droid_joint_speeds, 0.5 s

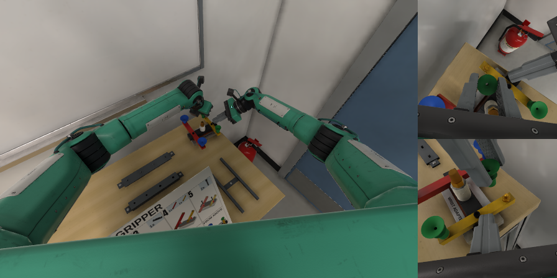R joints 53 22 -66 47 -65 63 -93, 706 -99 56, -1 80 -60, 100 3 3, 0. L joints 57 9 -71 67 -134 65 22, 717 -43 102, 36 -23 -90, -55 -84 0, 26. Torso joints 802. Base. Camera 121 -8 743, 57 -6 -82, -10 -99 0

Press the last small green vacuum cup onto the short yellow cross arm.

[0.00, 0.00, 0.00, 0.00, 0.00, 0.00, 0.00, 1.00, 0.00, 0.00, 0.00, 0.00, 0.00, -0.01, -0.01, 0.85, 0.000, 0.000, 0.000, 0.000]
